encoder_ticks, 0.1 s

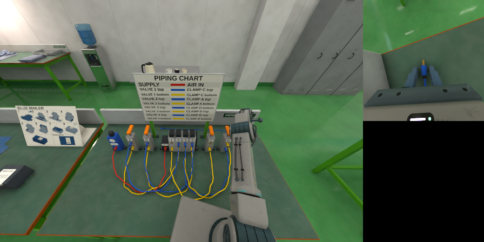R joints -3 79 -31 42 7 56 84, 776 -174 16, 7 -41 -91, -100 -3 -7, 30. Torso joints 597. Base. Camera 3 173 763, 70 20 -68, 27 -96 0
2009,2947,1698,2524,2128,2681,3003,30,597,0,0,2048

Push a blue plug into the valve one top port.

2009,2950,1698,2521,2128,2681,3004,0,597,0,0,2048
